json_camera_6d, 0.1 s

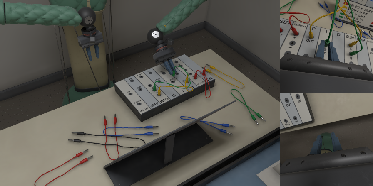R -228 -181 1487, 7 79 61, -85 37 -37, 29. L 172 -112 1573, 43 90 -8, -84 37 -38, 12. Camera 1938, 0 -72 -70
{"right": {"position": [-0.228, -0.181, 1.487], "rotation": [0.518, 0.495, -0.697, -0.852, 0.366, -0.374], "gripper": 0.029}, "left": {"position": [0.172, -0.112, 1.573], "rotation": [0.316, -0.231, -0.920, -0.844, 0.373, -0.384], "gripper": 0.012}}

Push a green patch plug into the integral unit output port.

{"right": {"position": [-0.227, -0.181, 1.487], "rotation": [0.519, 0.495, -0.697, -0.852, 0.366, -0.374], "gripper": 0.029}, "left": {"position": [0.172, -0.110, 1.574], "rotation": [0.316, -0.230, -0.920, -0.844, 0.374, -0.384], "gripper": 0.000}}
